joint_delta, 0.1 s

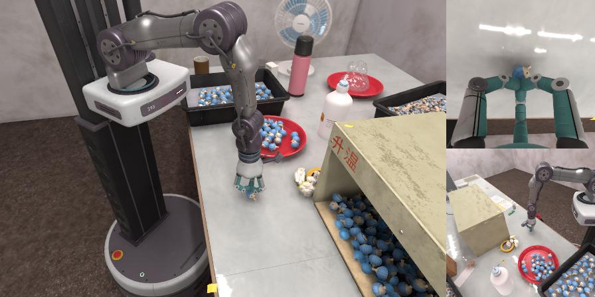R joints -7 68 102 5 76, 438 44 31, 9 1 -100, 35 -94 2, 0, tips 0 -8 108, 5 3 108, -5 3 108. Torso joints 691. Camera 685 -454 646, -44 63 -64, 83 56 -1

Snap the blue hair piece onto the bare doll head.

R501507494499499507t500497503i504502504m496502504
